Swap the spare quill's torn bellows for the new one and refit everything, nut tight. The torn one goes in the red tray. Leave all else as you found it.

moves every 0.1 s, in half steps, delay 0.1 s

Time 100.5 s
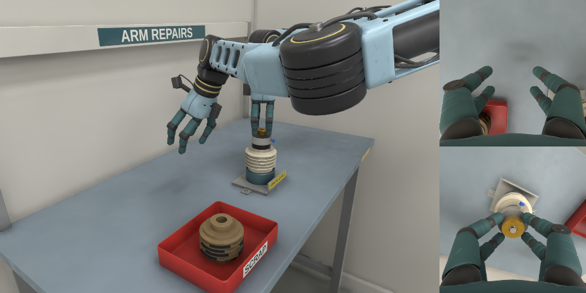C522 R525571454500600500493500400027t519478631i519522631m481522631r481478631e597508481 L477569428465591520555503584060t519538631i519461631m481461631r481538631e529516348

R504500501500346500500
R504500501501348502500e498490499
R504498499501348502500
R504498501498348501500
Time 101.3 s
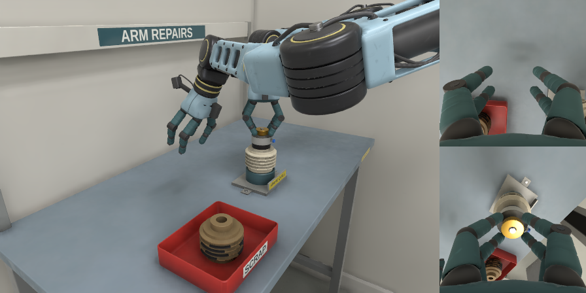C522 R525572454500600500600500502027t519478631i519522631m481522631r481478631e597507481 L477569428465591520555503584060t519538631i519461631m481461631r481538631e529516348

hold
hold
Rt500505500i500495500m500494500r500505500
Ri500490500r500510500
Rt500505500i500494501m500494500r500504501
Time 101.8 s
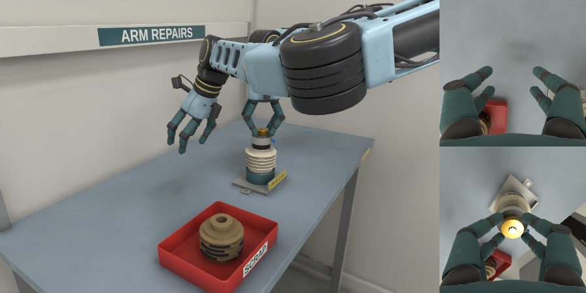C522 R525571454500600500600500504023t519480631i519520631m481520631r481480631e597507481 L477569428465591520555503584060t519538631i519461631m481461631r481538631e529516348

Rt500506500i500496500m500494500r500505500
Rt500502499i500498499m500496499r500503499
Rt500508496i500487494m500487494r500514494
Rt500513493i500478489m500478489r500523489
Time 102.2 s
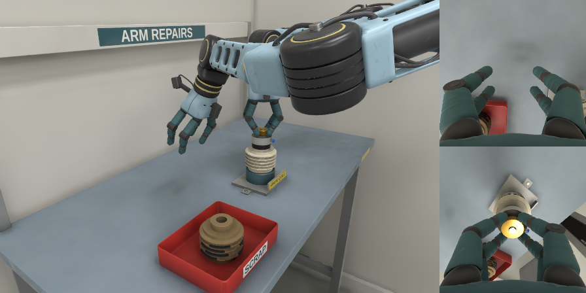C522 R525571454500600500600500504015t519485631i519516631m481516632r481483632e597507481 L477569428465591520555503584060t519538631i519461631m481461631r481538631e529516348

Rt500515493i500475487m500475487r500527486
R504498501500508500500m500476488r500526487
R504496501500548500500t499510496i500481491m500480491r500521490
R504496501500596500500t499509497i500482492m500482492r500519491
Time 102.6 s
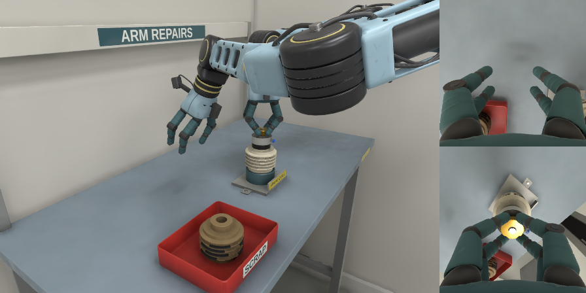C522 R525572454500600500600500501007t520488629i519512630m481512630r481487630e597507481 L477569428465591520555503584060t519538631i519461631m481461631r481538631e529516348

R504496501500634500500e499500496
R504496501500650500500t499510496i500481491m500481491r500521490
R504498501500654500500t499512495i500478489m500478489r500523489
R504498501500654500500t499514493i500475486m500475486r500526486
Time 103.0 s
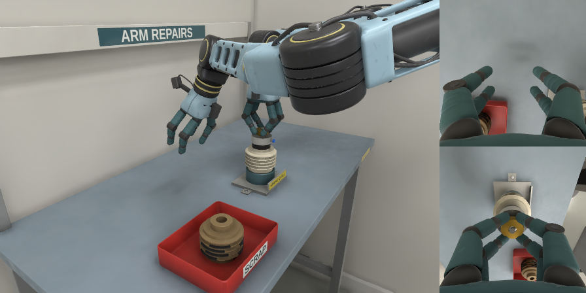C522 R525572454500600499567499426008t520488629i519512630m481512630r481487630e597508481 L477569428465591520555503584060t519538631i519461631m481461631r481538631e529516348

R504498501502654499500t499515493i500474486m500474485r500527485
R504496501502654499500e498502492
R504496501500656500500
R505496503500656500500
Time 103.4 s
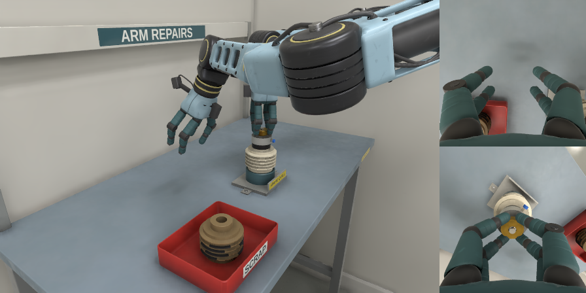C522 R525572454500600500484500401007t520489629i519512630m481512630r481487630e597509481 L477569428465591520555503584060t519538631i519461631m481461631r481538631e529516348

R505496503500656500500e501504496
R505496503500654500500
R505496503500654500500
R504496501500654500500e500504494
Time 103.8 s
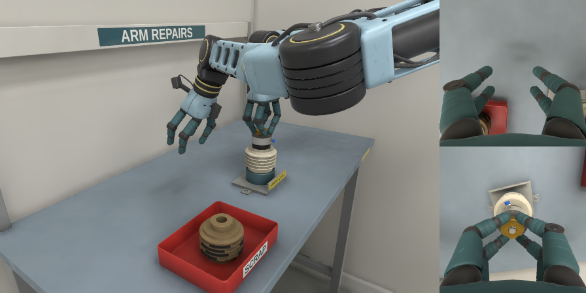C522 R525572454500600500413500450007t520489629i519512630m481512630r481487630e597510481 L477569428465591520555503584060t519538631i519461631m481461631r481538631e529516348

R506496500500656500500
R506496500500656500500
R506496500500656500500e496500495
R506496500500654500500
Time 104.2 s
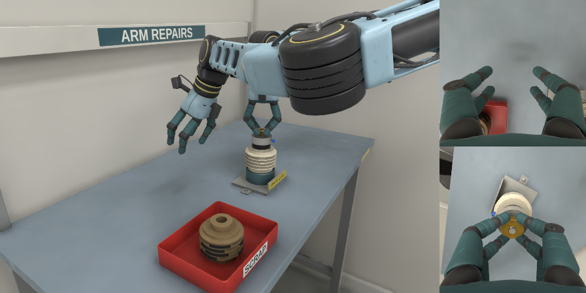C522 R525572454500600500404500527007t520489629i519512630m481512630r481487630e597511480 L477569429465591520555503584060t519538631i519461631m481461631r481538631e529516348

R506496500500654500500
R506496500500654500500
R506496500500650500500
R504496501500642500500
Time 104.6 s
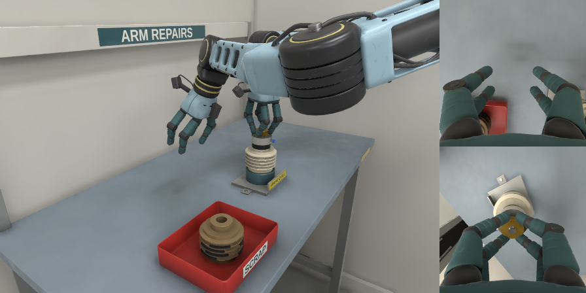C522 R525572454500600500470500595007t520489629i519512630m481512630r481487630e598513480 L477569428465591520555503584060t519538631i519461631m481461631r481538631e529516348

R504496501500626500500t498511495i501478488m501478488r501523488e498502492
R504496499500610500500t498513494i501476487m501476487r501525486
R504496499500592500500i501475486m501475486r501526485
R504496499500574500500t499515493i501475486m501475486r501526485
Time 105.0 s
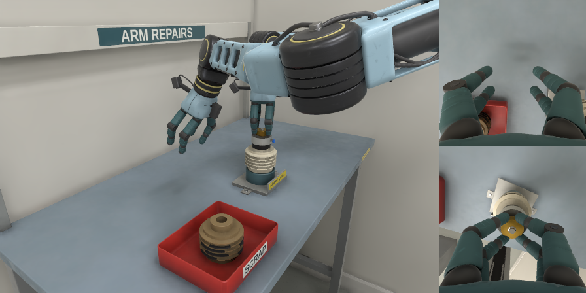C522 R525572454500600500529500596007t519488629i519511630m481512630r481488630e598513480 L477569428465591520555503584060t519538631i519461631m481461631r481538631e529516348

R504496501500550500500i501475486m501475486r501526486
hold
hold
hold
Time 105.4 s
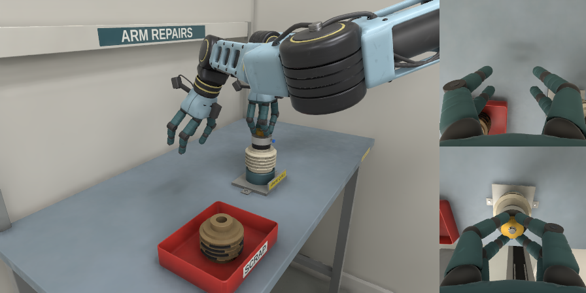C522 R525572454500600500552500585007t520488629i519511630m481512630r481488630e598514479 L477569428465591520555503584060t519538631i519461631m481461631r481538631e529516348

Ri501476486m501475485r501525485
Ri501476486m501475485r501525485
Ri501476486m501475485r501525485
Ri501476486m501475486r501525486
R504494499
hold
Ri501476486m501475485r501525485
Ri501476486m501475485r501525485
Rt498515493i501476486m501475485r501525485
Ri501476486m501475485r501525485
Ri501476486m501475485r501525485
Rt499508497i501487494m501486494r501513494
R504492501t501500500i500499500m500499500r500499500
R504490501t500498500i500502500m500502500r500498500
R504486501t500496500i500503500m500504500r500496500
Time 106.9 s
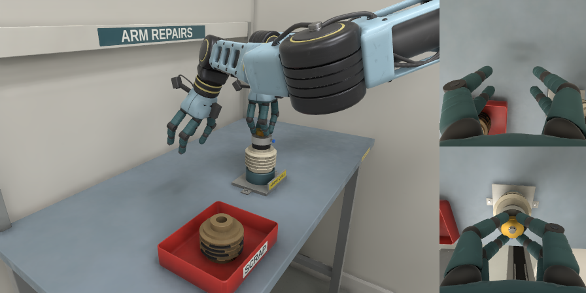C522 R525572454500600500553500585013t520486630i519514631m481514631r481485631e598514480 L477569428465591520555503584060t519538631i519461631m481461631r481538631e529516348

R502478501t499490500i500510500m500511500r500490500
R504470501t499474500i500525499m500526499r500475499
R513454501501502504500t499468500i500535499m500534499r500466499
R527432501499500513500t500476501i500526500m500525500r500475500e520488555
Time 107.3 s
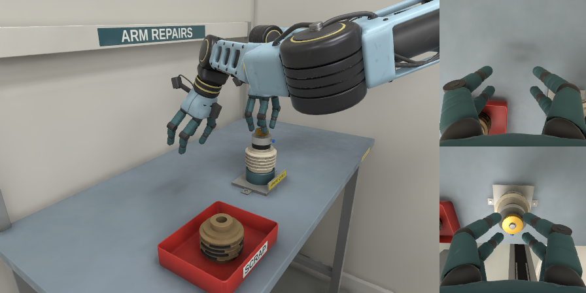C522 R525567454499600500554501584054t519463631i519534631m481534631r481466631e598513481 L477569428465591520555503584060t519538631i519461631m481461631r481538631e529516348

R552414502499500525500i500514500e543494594
R582406504499500540500t500497500
R603412504499500548500
R605422504499500548500
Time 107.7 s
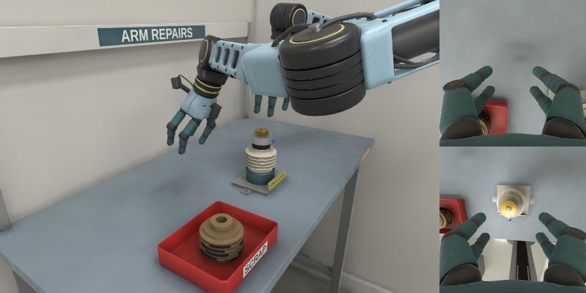C522 R535552455479598499553512584080t519452631i519548631m481548631r481452631e608513499 L477569428465591520555503584060t519538631i519461631m481461631r481538631e529516348

R590440502499500540500
R565458500499500527500
R539476499499500517500e533512522
R521488500e517510510
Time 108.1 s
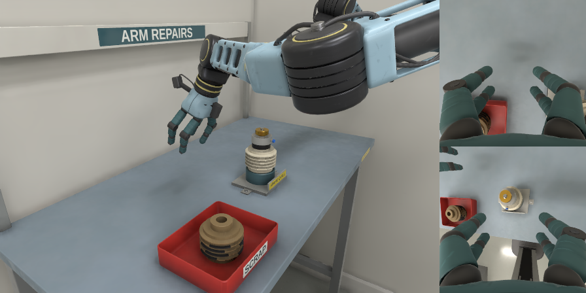C522 R547544455460592499550523584080t519452631i519548631m481548631r481452631e619515509 L477569428465591520555503584060t519538631i519461631m481461631r481538631e529516348

Re507506502
hold
R504498499
hold
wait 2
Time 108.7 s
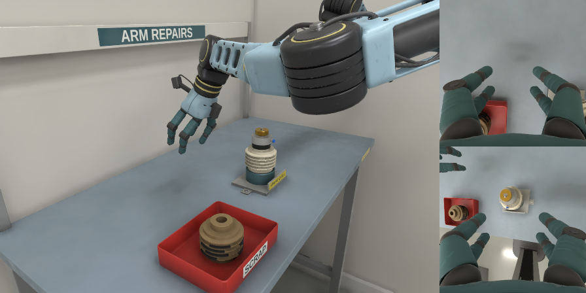C522 R548543455459591498550524584080t519452631i519548631m481548631r481452631e620515510 L477569428465591520555503584060t519538631i519461631m481461631r481538631e529516348

R502500499
R502502499
hold
hold
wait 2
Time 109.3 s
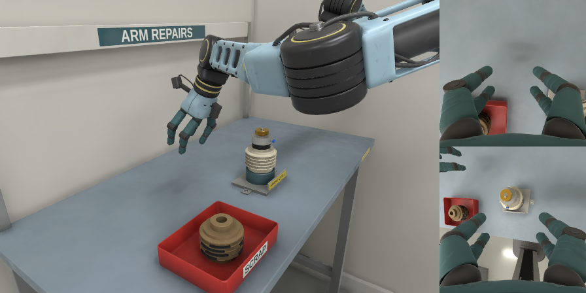C522 R547544455459591498550523584080t519452631i519548631m481548631r481452631e620515510 L477569428465591520555503584060t519538631i519461631m481461631r481538631e529516348

hold
hold
hold
hold
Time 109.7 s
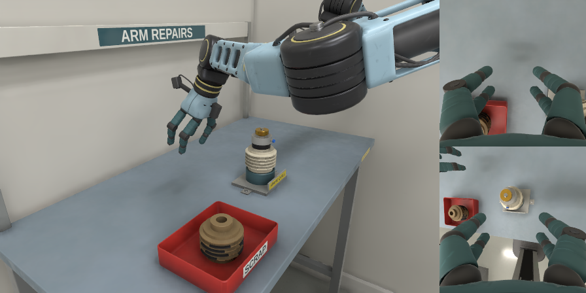C522 R547544455459591498550523584080t519452631i519548631m481548631r481452631e620515510 L477569428465591520555503584060t519538631i519461631m481461631r481538631e529516348

hold
hold
hold
hold
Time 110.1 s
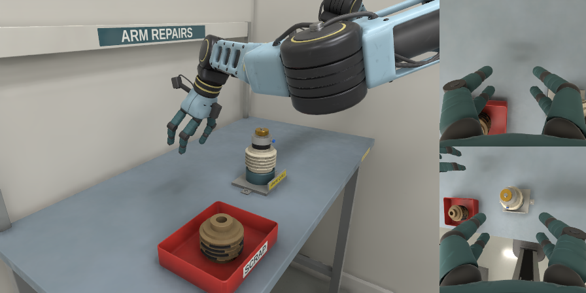C522 R547544455459591498550523584080t519452631i519548631m481548631r481452631e620515510 L477569428465591520555503584060t519538631i519461631m481461631r481538631e529516348

done
